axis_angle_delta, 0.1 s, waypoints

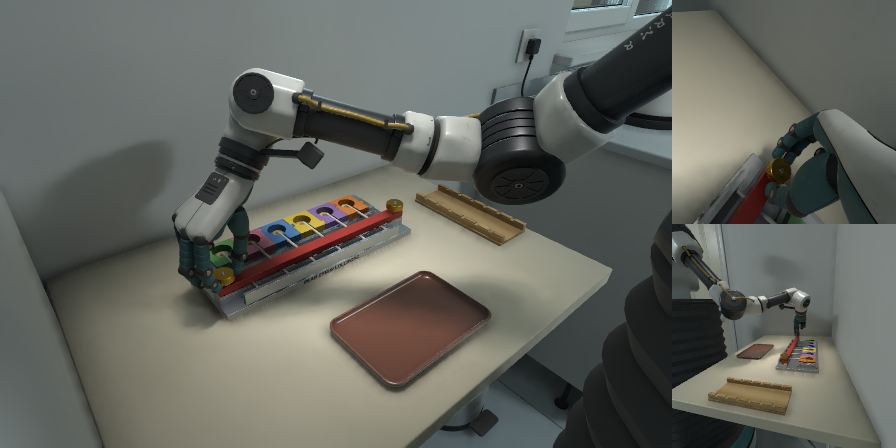R 504 -341 57, 0 0 -100, 64 77 0, 26, tips 15 23 124, 24 64 126, 7 64 126, -10 40 66, -21 40 59. Base. Camera 373 118 425, -4 -85 -53, -100 3 2

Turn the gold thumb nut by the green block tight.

position: -0.1 -0.1 0.0; rotation: 0.00 0.00 -1.00 35.4; gripper: 0.9; thumb: 0.1 0.7 -0.1; index: -0.1 -0.3 -0.1; middle: 0.0 -0.3 -0.2; ring: 0.0 0.0 -0.3; little: 0.0 0.0 -0.2
base: 0.0 0.0 0.0
